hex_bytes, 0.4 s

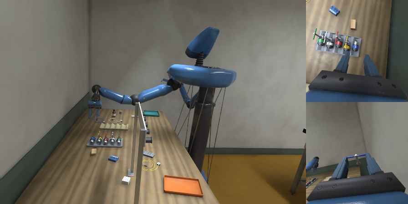R 170 267 2154, -96 -25 -9, -11 5 99, 53. L -403 484 1228, 6 87 -50, -99 0 -13, 44. Base. Camera 664, 2 25 97, 100 -10 0

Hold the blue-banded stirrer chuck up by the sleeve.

64F81278C8008008008AE7257FB984800800800885800800800
